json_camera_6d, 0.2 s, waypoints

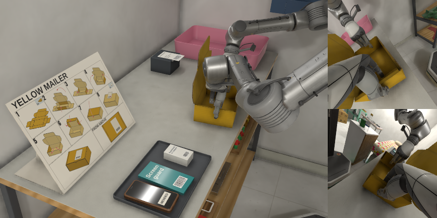R 280 -90 1483, -5 88 46, -30 43 -85, 0, tips 18 45 134, 17 67 134, 7 50 67, -11 47 60. L 204 15 1306, -6 92 39, -30 36 -88, 16, tips 15 -28 133, 17 -73 135, 7 -47 75, -11 -44 67. Base. Camera 1512, 2 -85 -52
{"right": {"position": [0.280, -0.090, 1.483], "rotation": [0.951, 0.183, -0.247, -0.304, 0.429, -0.851], "gripper": 0.000, "thumb": [0.018, 0.045, 0.134], "index": [0.017, 0.067, 0.134], "middle": [0.007, 0.050, 0.067], "ring": [-0.011, 0.047, 0.060]}, "left": {"position": [0.204, 0.015, 1.306], "rotation": [0.951, 0.176, -0.255, -0.303, 0.356, -0.884], "gripper": 0.016, "thumb": [0.015, -0.028, 0.133], "index": [0.017, -0.073, 0.135], "middle": [0.007, -0.047, 0.075], "ring": [-0.011, -0.044, 0.067]}, "base": [0.000, 0.000, 0.000]}

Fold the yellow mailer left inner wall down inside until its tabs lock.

{"right": {"position": [0.281, -0.086, 1.487], "rotation": [0.951, 0.178, -0.253, -0.307, 0.427, -0.850], "gripper": 0.000, "thumb": [0.016, 0.059, 0.129], "index": [0.018, 0.061, 0.132], "middle": [0.007, 0.049, 0.068], "ring": [-0.011, 0.047, 0.060]}, "left": {"position": [0.203, 0.018, 1.305], "rotation": [0.951, 0.175, -0.256, -0.305, 0.381, -0.873], "gripper": 0.001, "thumb": [0.014, -0.038, 0.131], "index": [0.018, -0.061, 0.132], "middle": [0.007, -0.048, 0.073], "ring": [-0.011, -0.044, 0.066]}, "base": [0.000, 0.000, 0.000]}
